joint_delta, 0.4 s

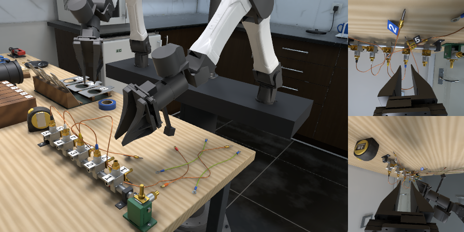R joints 20 19 103 9 70 -17, 512 -90 141, 55 56 -62, -72 69 0, 25. L joints 13 35 107 -28 90 11, 622 165 88, 90 -20 -39, 14 97 -17, 25. Camera 1013 584 419, -74 -52 -43, -60 80 6

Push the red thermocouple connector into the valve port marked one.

L463495380915461726499
